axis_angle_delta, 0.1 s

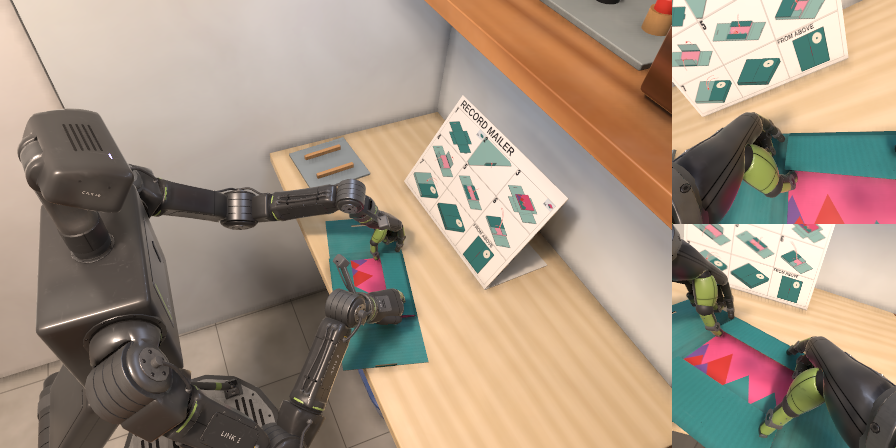R 536 -52 24, 5 37 -93, 100 -9 2, 76, tips 15 -16 121, 16 106 123, 6 43 74, -10 40 66, -22 39 60. L 619 94 21, -8 -25 -96, -96 -23 14, 32, tips 12 -16 123, 15 -82 125, 6 -44 74, -10 -40 66, -21 -39 60. Base. Camera 226 -638 1062, 22 63 -75, 94 -34 -1

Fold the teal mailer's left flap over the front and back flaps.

right position: 0.0 0.0 -0.1; rotation: -0.20 0.96 0.18 0.2; gripper: 7.6; thumb: 0.0 0.0 0.0; index: -0.1 -0.1 0.1; middle: 0.0 0.0 0.0; ring: 0.0 0.0 0.0; little: 0.0 0.0 0.0
left position: -0.3 0.0 -0.6; rotation: 0.03 1.00 0.00 1.6; gripper: 3.2; thumb: 0.0 0.0 0.0; index: 0.0 -0.1 0.0; middle: 0.0 0.0 0.0; ring: 0.0 0.0 0.0; little: 0.0 0.0 -0.1
